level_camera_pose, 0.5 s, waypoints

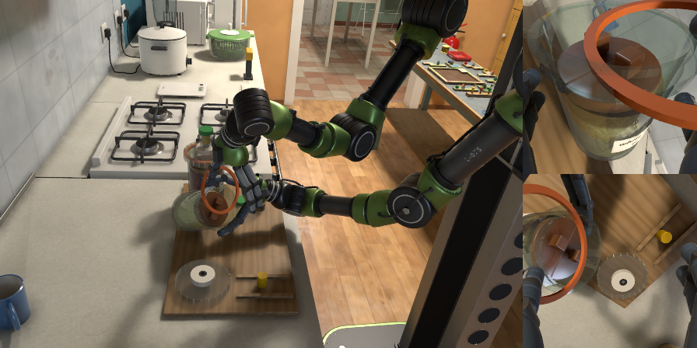R -34 570 834, 6 100 2, 74 -4 -67, 126, tips 0 -75 146, 12 74 146, -12 73 146. L -82 667 911, -87 15 -47, -38 -82 43, 126, tips 0 73 145, 12 -72 147, -12 -72 147. Base. Camera 774, 3 53 85, 100 -6 0
R491642458506600502574496433126t500500500i500500500m500500500 L480667478413515453462418543126t500500500i500500500m500500500 B500500500

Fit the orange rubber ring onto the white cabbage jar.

R491643459507600501574496433126t500498498m500499500 L474668475
